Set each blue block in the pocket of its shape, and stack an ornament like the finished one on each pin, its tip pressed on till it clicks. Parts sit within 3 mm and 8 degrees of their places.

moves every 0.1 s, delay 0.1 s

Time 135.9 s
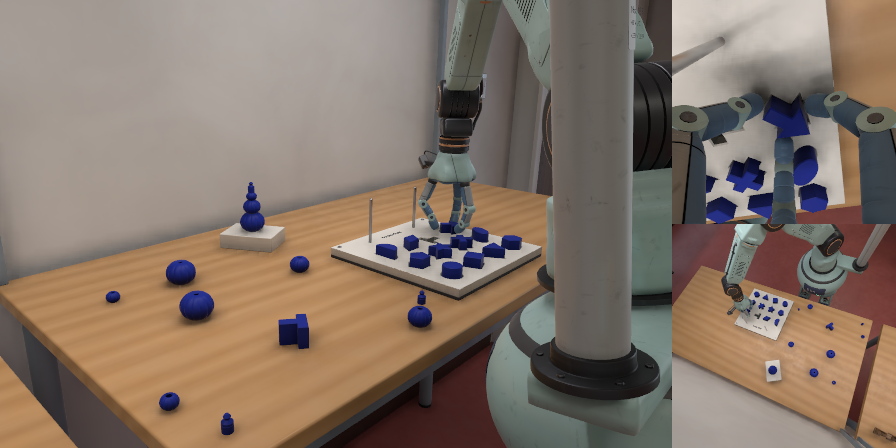C517 R560581525500600500600500501042t500471646i525515646m475515646e560455465

R494463490500494500500
R487459480500487500500
R480463471500477500500
R476471464500468500500
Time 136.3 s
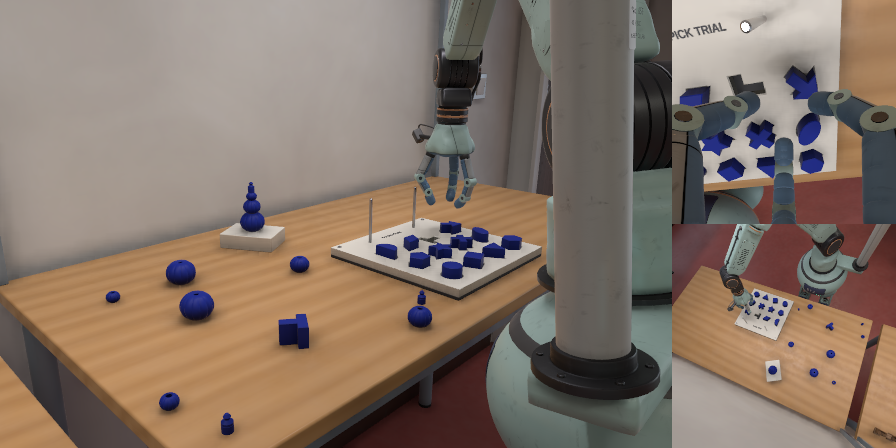C517 R556565519500600501599500515045t500469646i526516646m473515646e559445456

R473479460499463500500
R473485458499462500500
R472489457499461500500
R471492457499461500500
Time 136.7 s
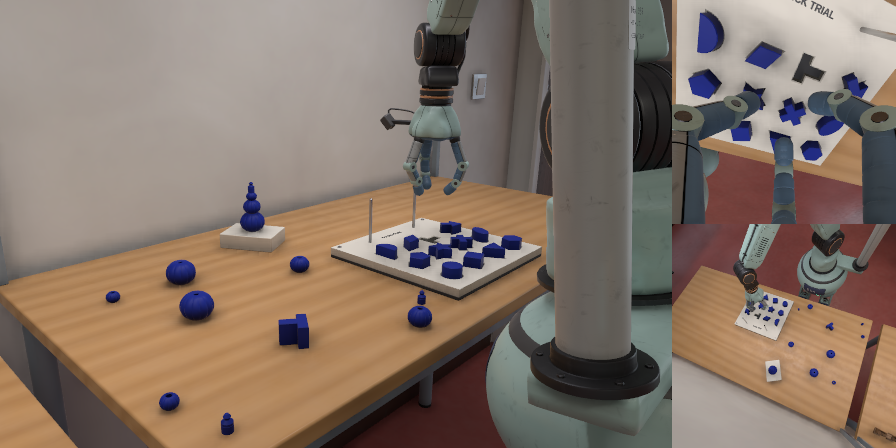C517 R544556502500600501576499565045t500469646i526516646m473515646e556435440

R471495456499461500500
R471496456499461500500
R471497456499461500500
R471499457499461501500
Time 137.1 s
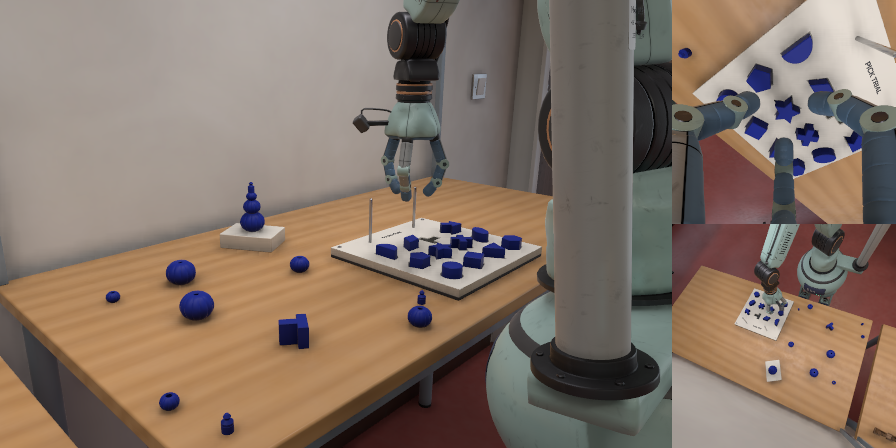C517 R532553483501600501527499596045t500469646i526516646m473515646e554429427

R470500456499460501500
R471501456499461500500
R471501456499461500500
R470502456499461501500
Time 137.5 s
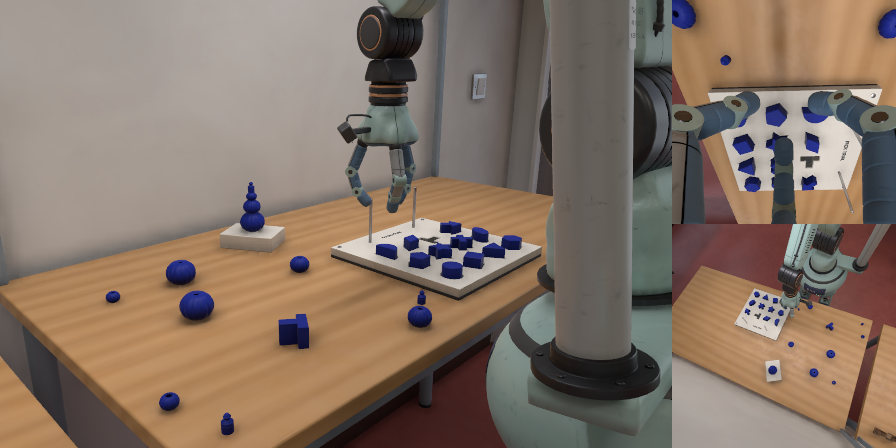C517 R521553466501600501476499597045t500469646i526516646m473515646e554426417

R471504457499461501500
R471506456499460500500
R470508456499461500500
R471510457499462501500
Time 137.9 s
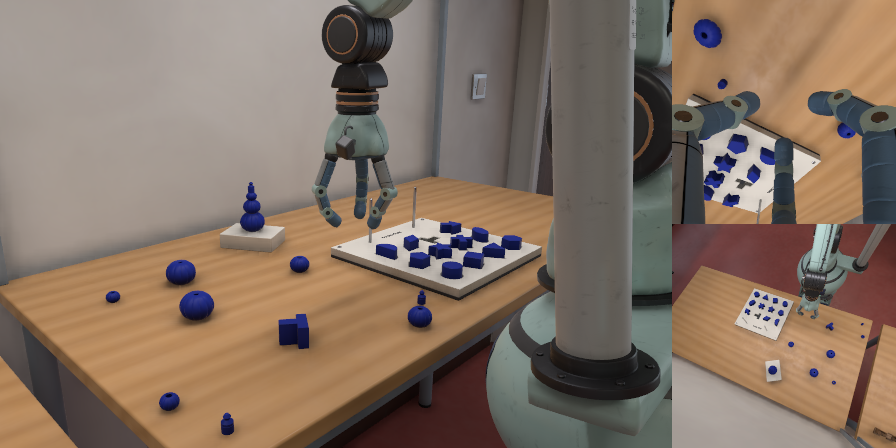C517 R508555447501600501425500567045t500469646i526516646m473515646e552425412

R471514458499461501500
R472518459499461500500
R474525462499465500500
R477532466498472500500
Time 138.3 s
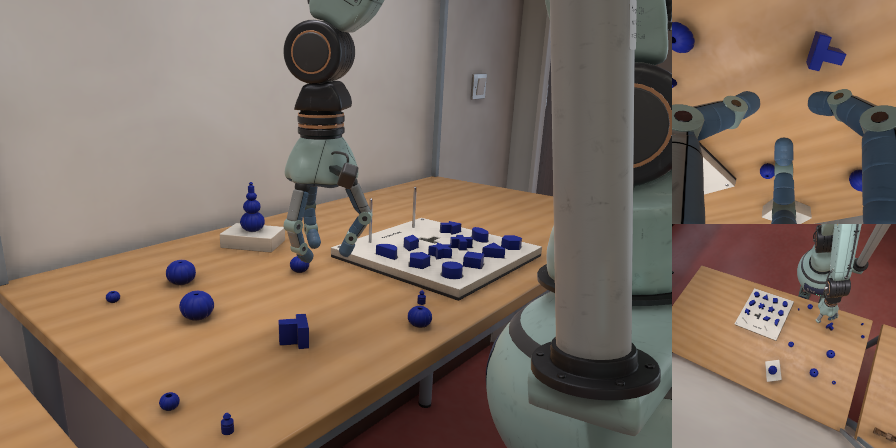C517 R494562427501600501400501509045t500469646i526516646m473515646e544427411

R484535477499482501500
R491531488499492501500
R496519495499497501500
hold
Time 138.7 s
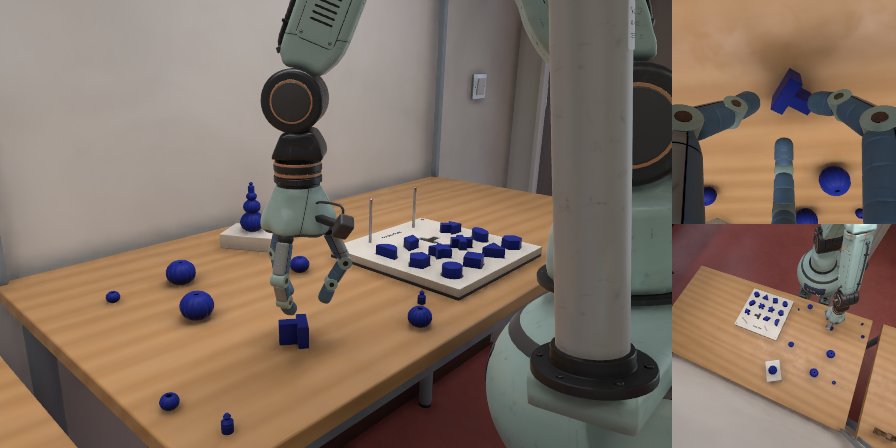C517 R489575418501600500401501485045t500469646i526516646m473515646e529434412

hold
hold
R499505499t500504500i496497500m504498500
R498509498500501500500
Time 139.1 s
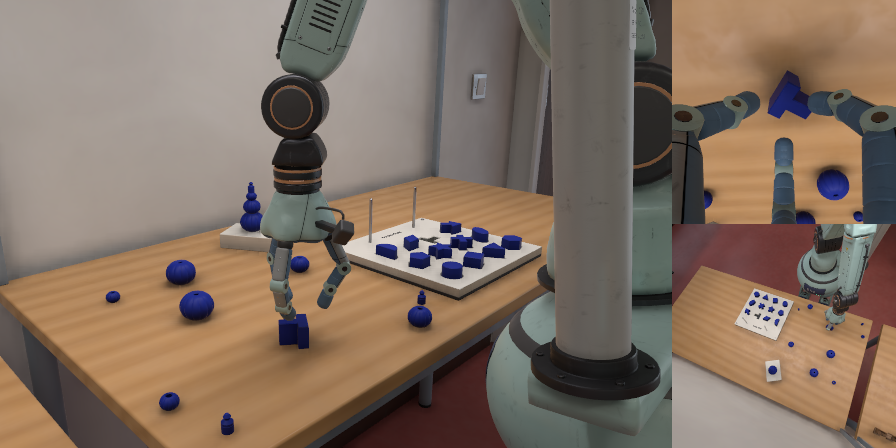C517 R489576418500600500401500485045t500469646i526516646m473515646e528435412

R498512498t500504500m504498500
R499513499t500504500i496498500m504498500
R500512499t500504500i496498500m504498500
R500508500t500504500i496498500m504498500
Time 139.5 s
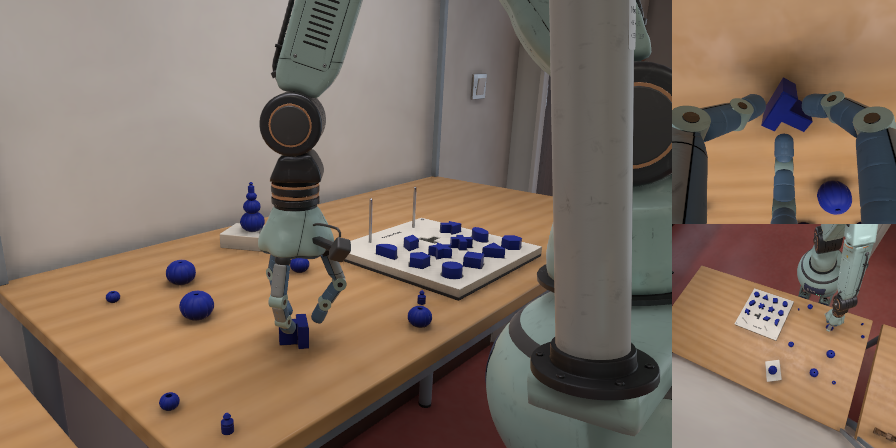C517 R488581417500600500401500486034t500475646i522512647m478513646e523438413

R500504500t500504500i496498500m504498500
Rt500504500i496498500m504498500
Rt500504500i496498500m504497500
Rt500504500i496497500m504497500
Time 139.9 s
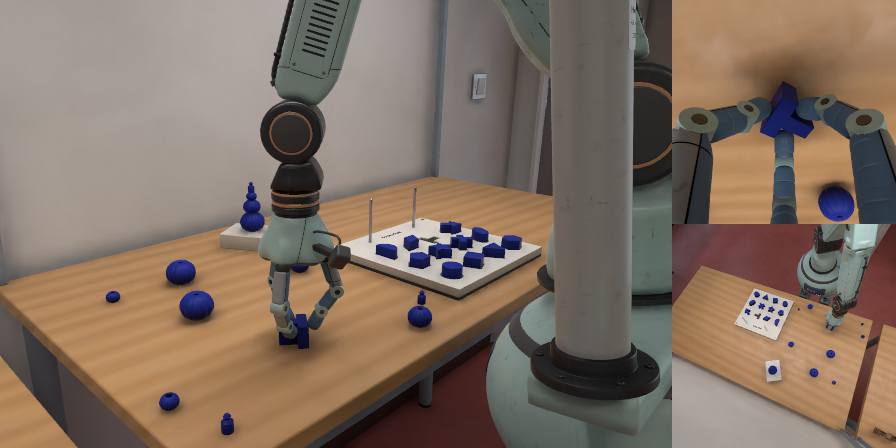C517 R488583417500600500401500486024t500480646i517510647m483510646e521439413

Rt500504500i496497500m504497500
R500499500t500499500i500499500m504497500
R501491501m505497500
R502482503500501500500t500503499i497498499m502499499
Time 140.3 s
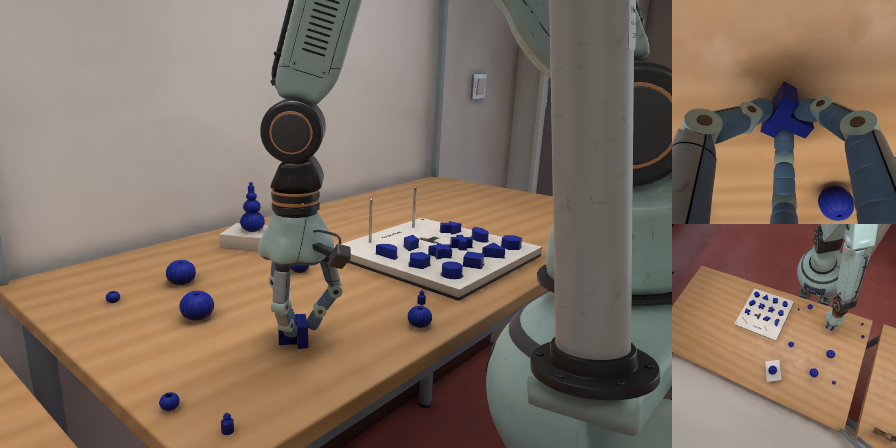C517 R488582417500600500401500486020t500480647i515509647m486508647e521439413

R508472511500506500500t500508498i493496497m504497497
R514467521500513500500t500511496i488494495m508495495
R520471532500523500500t500511496i488493494m510493494
R524478538500531499500i489492494m510493494
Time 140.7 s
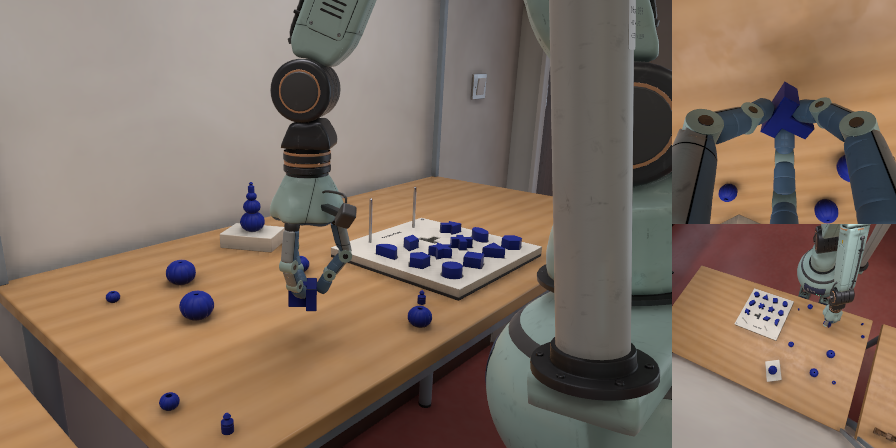C517 R492570424499600500400499500016t500482647i513509647m487508647e533432413

R527484542500535499500
R528489544500536499500t500509496
R528493545500536499500
R528494546501537499500
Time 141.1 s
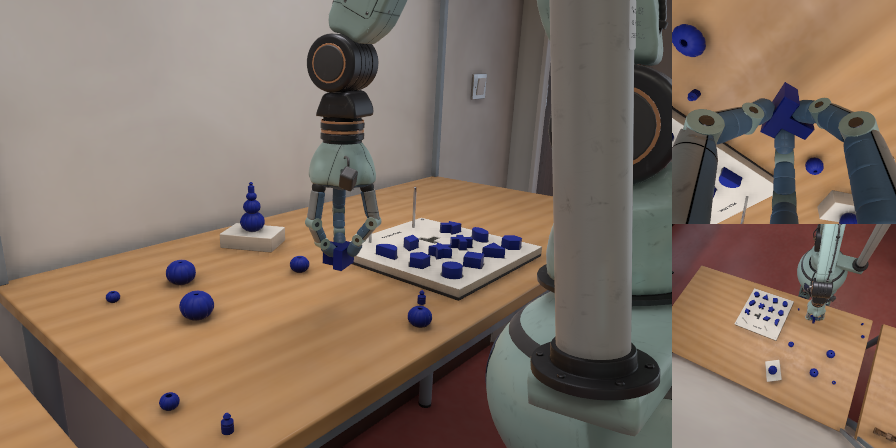C517 R504563442500600499413500550016t500483647i513509647m487508646e544428416

R528496545501536499500
R529498546501537499500
R529500546501537499500
R529501545501536499500
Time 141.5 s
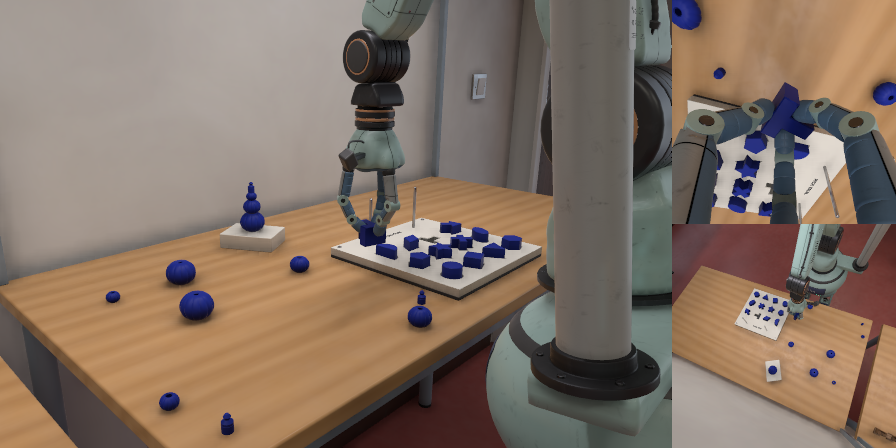C517 R516562462500600499452501588016t500483647i513508647m487508646e548428421

R529502546501536499500
R529502546501536499500i490491494
R529504546501536499500
R528505546501536500500
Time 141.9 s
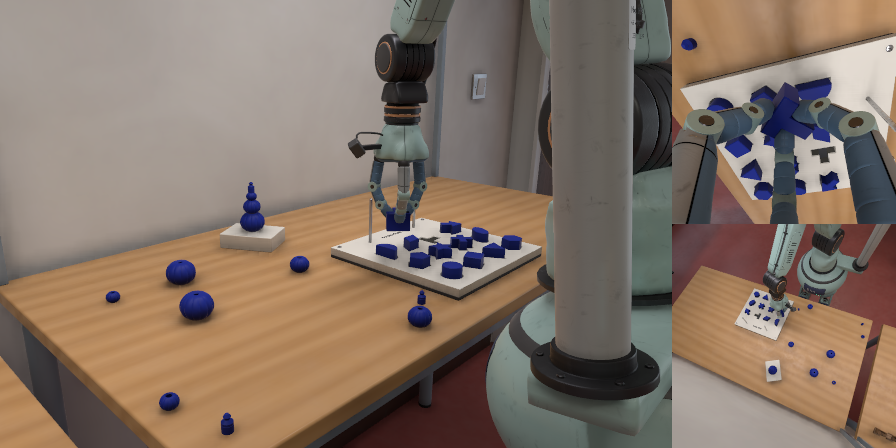C517 R529562481500600499504501600016t500482647i513508647m487508646e550431430

R528507546501537500500
R529510546500536499500
R527514543500532499500
R524519539501526499500
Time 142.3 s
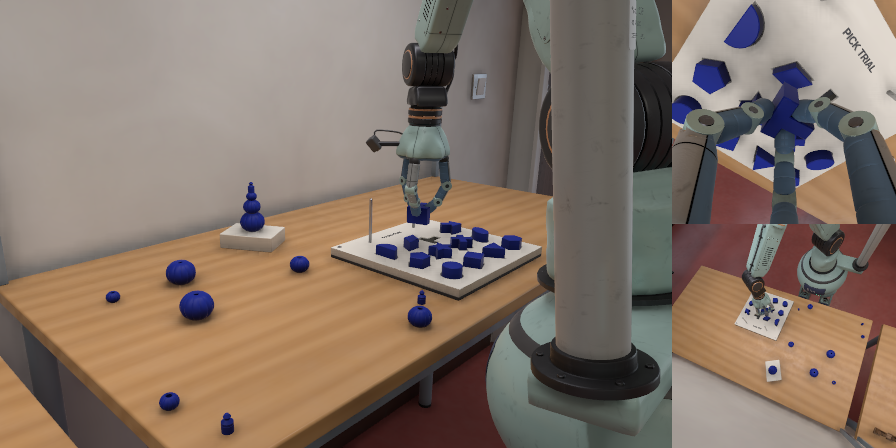C517 R542566501500600499554501584016t500482647i513508647m487508646e553437442

R518522528501516499500
R511522517501507499500t500510495i490491494m508493495
R504515507
R501506502501500500500
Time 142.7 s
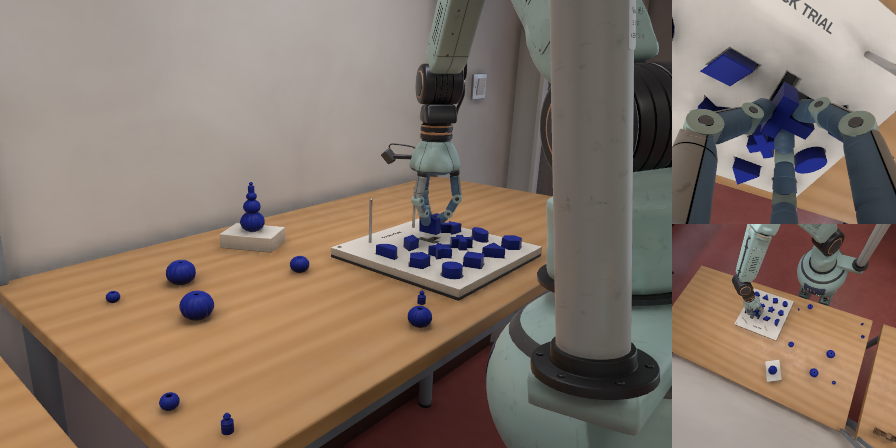C517 R548574511500600499571500571016t500482647i513508647m487508646e555445454

hold
hold
R499502501500499500500
R498504502500498501500
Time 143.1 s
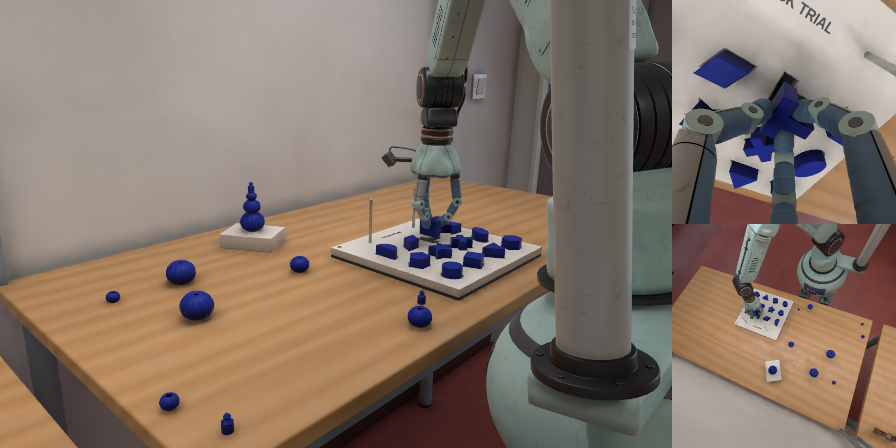C517 R548575511500600500570500571016t500482647i513508647m487508646e555446455

R498505501
R499505500
R500506500
R500507500
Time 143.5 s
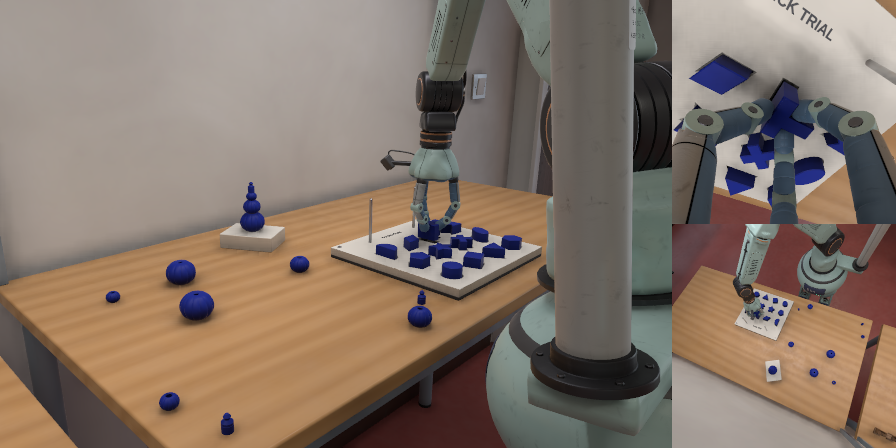C517 R548577512499600500569501572016t500482647i513508647m487508646e555447456

R500508500
R500507500
R500506500
R500505500
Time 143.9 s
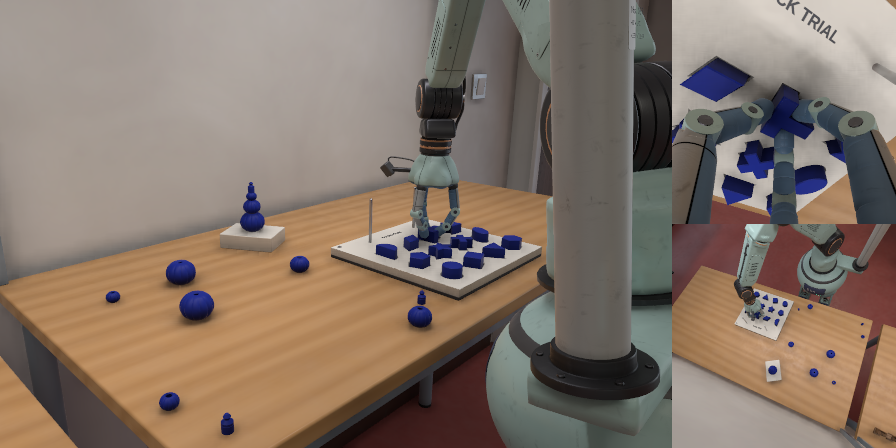C517 R548580512499600500569501572016t500482647i513508647m487508646e554449458

hold
Ri491491494m507493496
hold
hold
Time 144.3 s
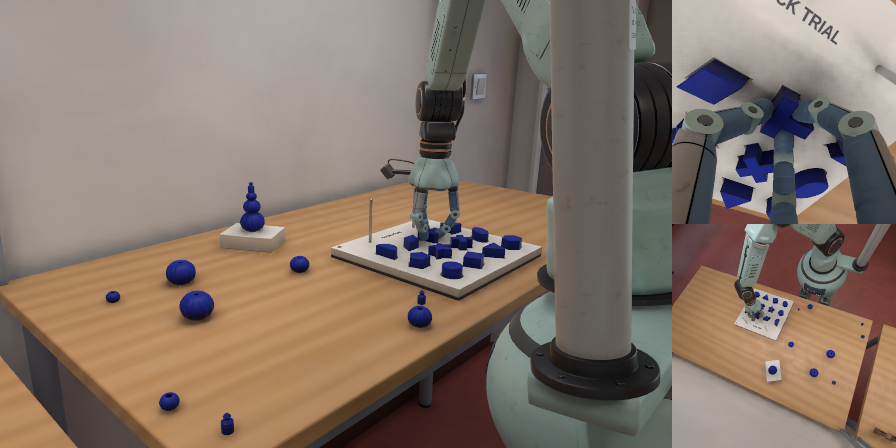C517 R548581512499600500569501572016t500482647i513508646m487507646e554449459

Rt500505498i496495498m504497498
R500499500t500501500i500500501m501500500
Rt500498500i502501500m498501500
Rt500496500i503502500m496502500
Rt500490499i510506499m490506499
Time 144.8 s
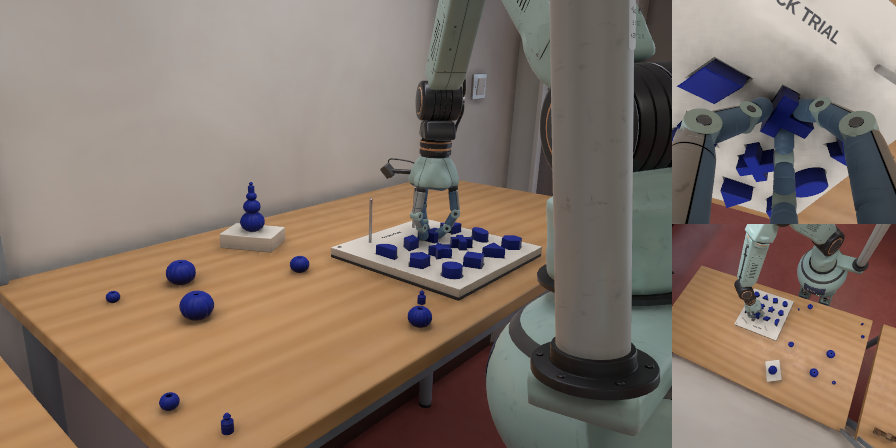C517 R548581512499600500569501572019t500480647i515509647m486508647e554449459

R500498500t500485499i516509499m485508500
R500488500t500490500i512506500m489506501
R498475499t500496500i506503500m494504500
R490464496m498501500
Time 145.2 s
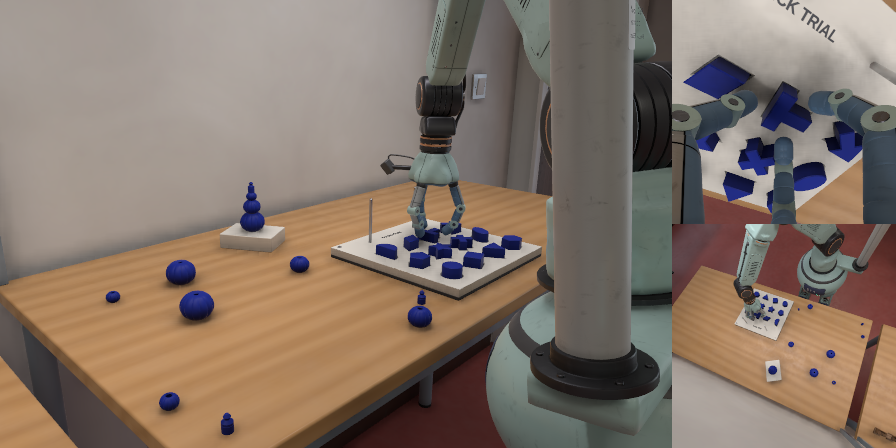C517 R548578512499600500569501572048t500467647i528516646m473515647e554448457

R479459492
R468463487
R459471484
R453479482
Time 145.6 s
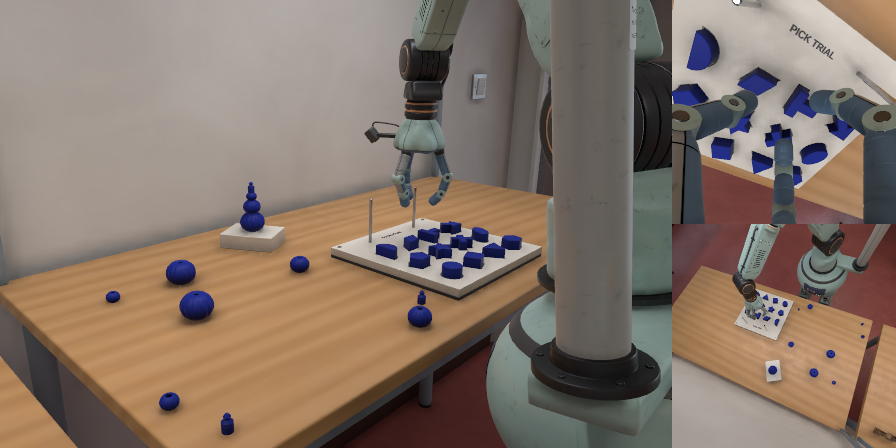C517 R540563509499600500569500572049t500467647i528516646m472516646e553440447

R451484481500499500500
R450489480
R450492480
R450495481499500500500
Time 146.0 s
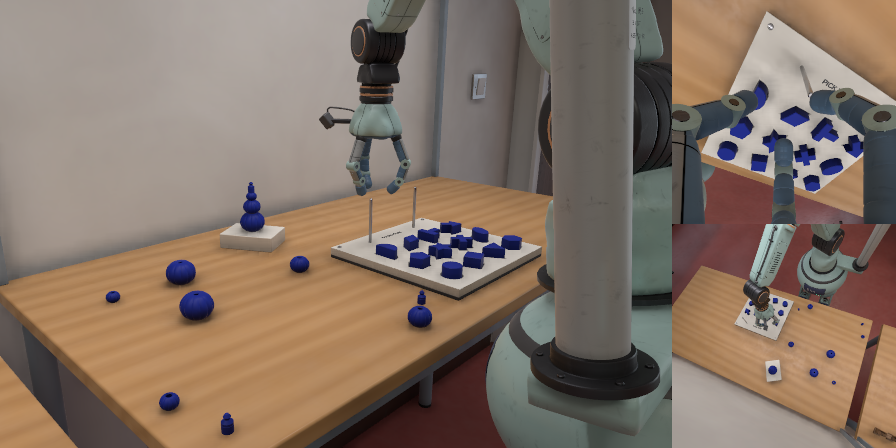C517 R516555499500600501569500573049t500467647i528516646m472516646e547437439

R450497481
R449499480
R449499480500499501500
R450500480
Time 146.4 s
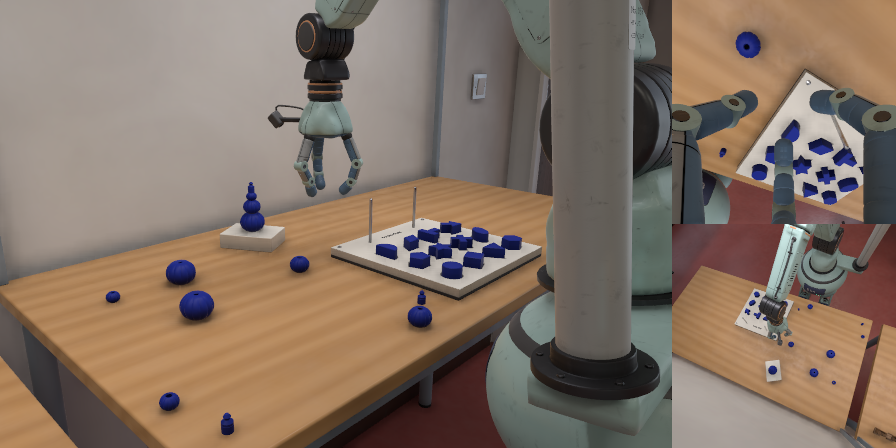C517 R493554491500600500569500573049t500467647i528516646m472516646e538439436

R450502480
R449503480
R449505481
R449507481
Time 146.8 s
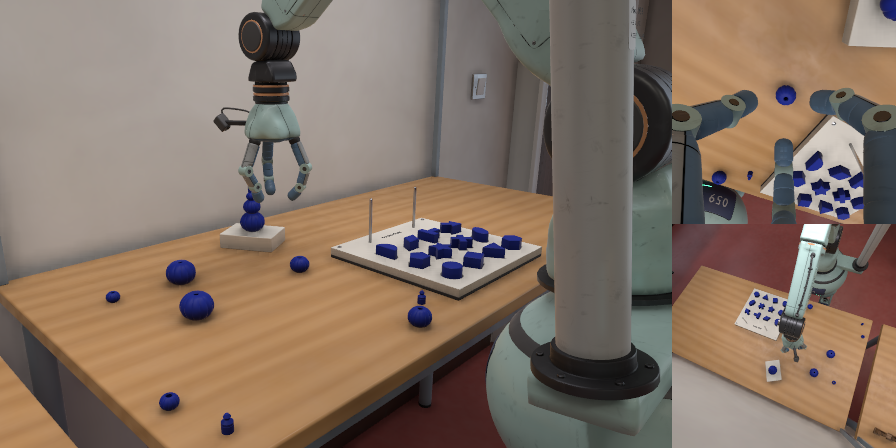C517 R474554483500600500568500573049t500467647i528516646m472516646e528443434

R450510481500499500500
R452514481
R453518482
R457526483
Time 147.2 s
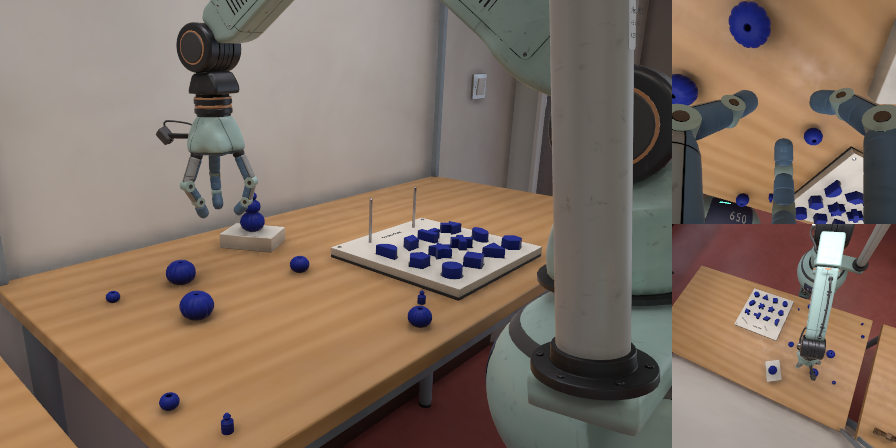C517 R450560474501600500568499574049t500467647i528516646m472516646e515452434

R464533486
R477534491
R488530496
R496518499
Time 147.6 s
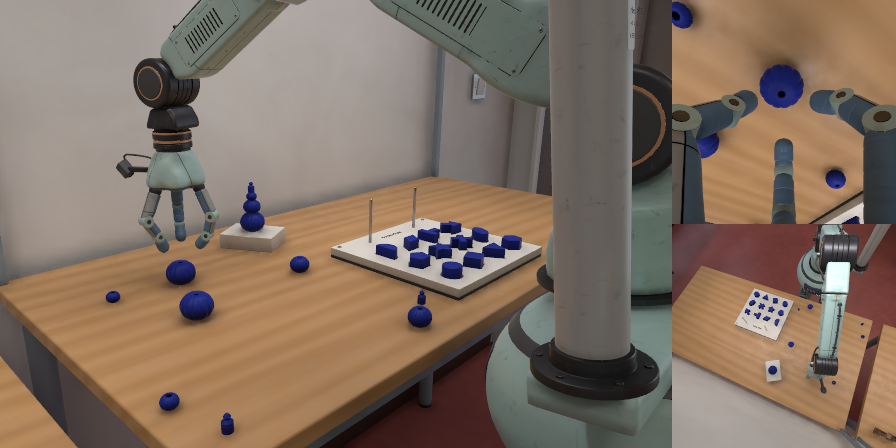C517 R436573468501600500567499574049t500467647i528516646m472516646e504466433

hold
hold
hold
R500503500t500495500i504503500m495503500
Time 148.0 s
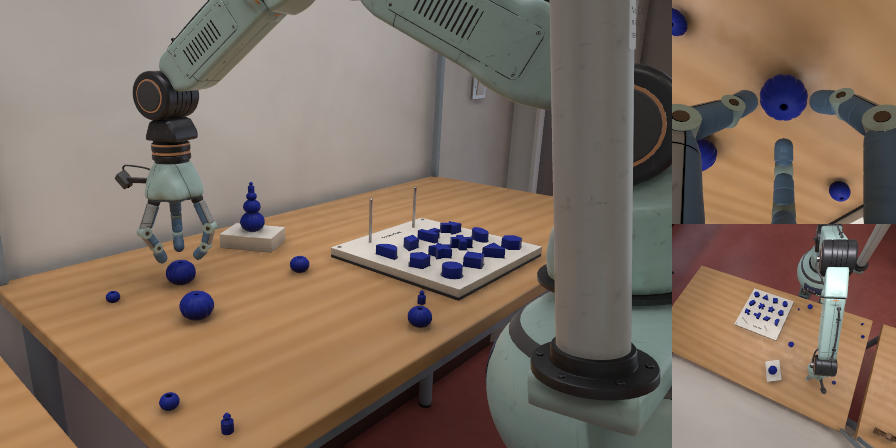C517 R436576468500600500567499574049t500467647i528516646m472516646e502468434

R500506500
R500507500
R500507501t500499500
R500512501i501500500
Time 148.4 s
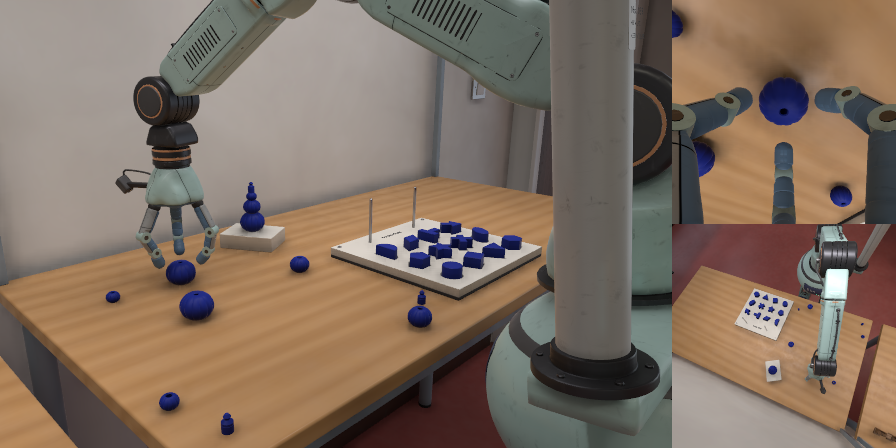C517 R436578468500600500567500574058t500462647i532519647m468519646e502469434

R500516500
R500514500
R499510500
R500505500
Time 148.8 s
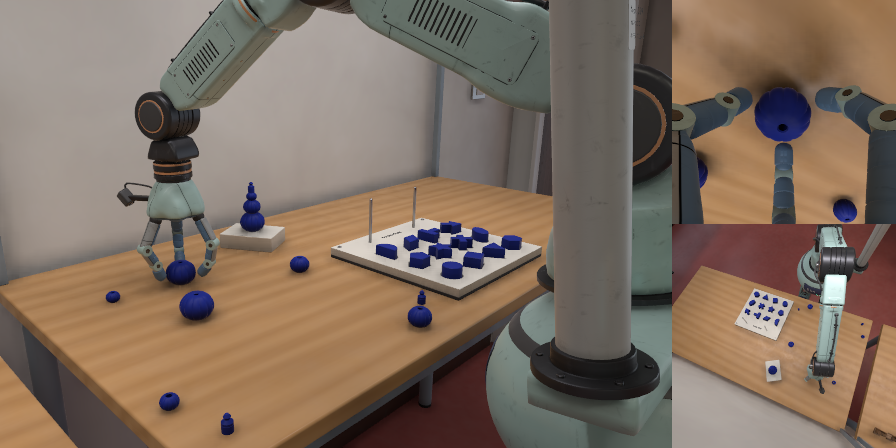C517 R436584468500600500567500574059t500462647i532519647m467519646e500472435

hold
hold
hold
Rt500505500i496498500m504498500
hold
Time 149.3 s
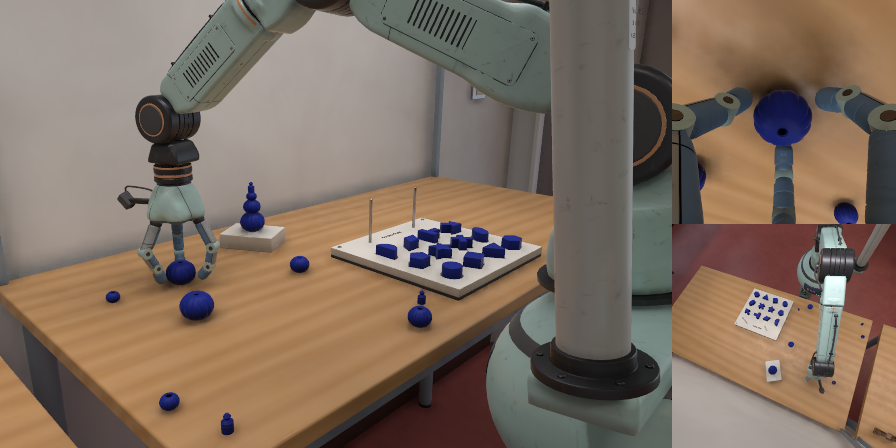C517 R436585468500600500567500574059t500463647i532519647m467519646e500473435

Rt500505500i496498500m504498500
Rt500505500i496498500m504498500
Rt500505500i496498500m504498500
Rt500505500i496498500m504498500
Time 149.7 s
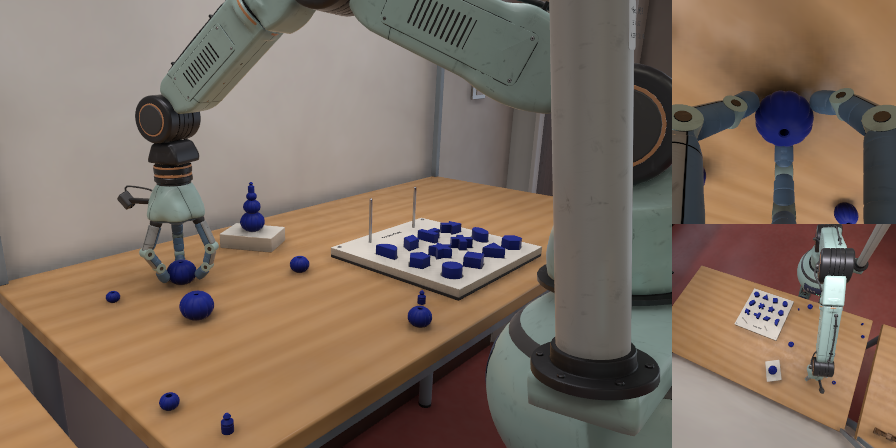C517 R436585468500600500567500574047t500470647i527516647m472516646e500473435

Rt500501500i500499500m501500500
Rt500503498i496497498m504497498
Rt500507498i491494497m509495497
Rt500509497i488493496m511493496
hold
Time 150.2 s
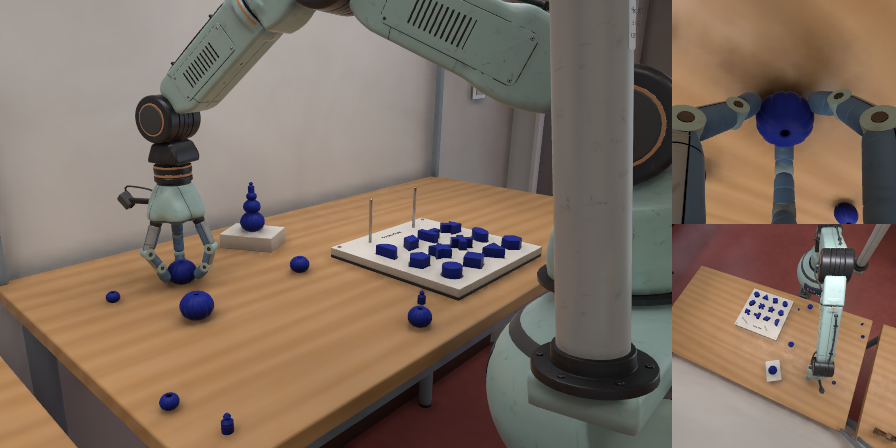C517 R436585468500600500567500574044t500471646i526515646m474515646e500473435

hold
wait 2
R500499500
R500492500
R501482500
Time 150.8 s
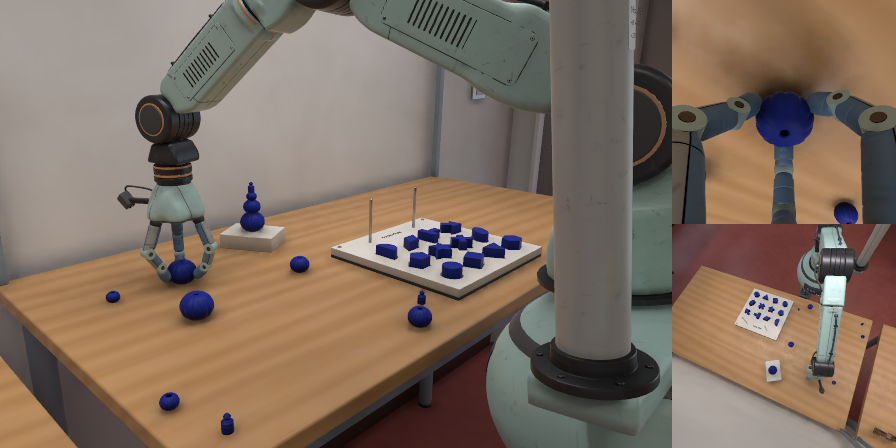C517 R436585468500600500567500574043t500471646i526515646m474515646e500473435

R505469501
R509460504
R517457508
R525460512
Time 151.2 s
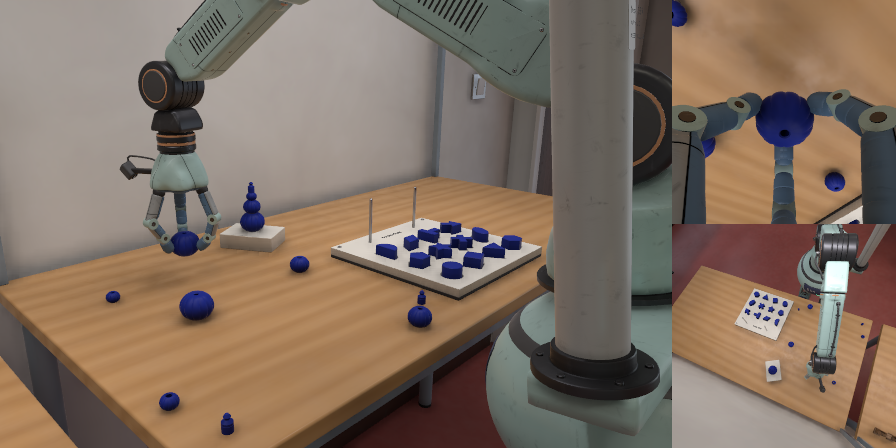C517 R439570470500600501567500574043t500471646i526515646m474515646e504465434

R533466516
R539472518
R542480520
R544486521
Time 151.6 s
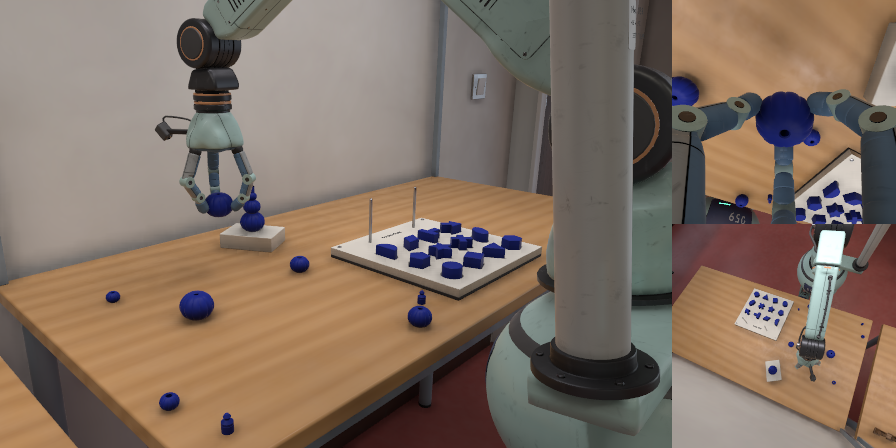C517 R454556477500600501567500574043t500471646i526515646m474515646e516452434

R545491521
R546494521
R547497522
R546499522
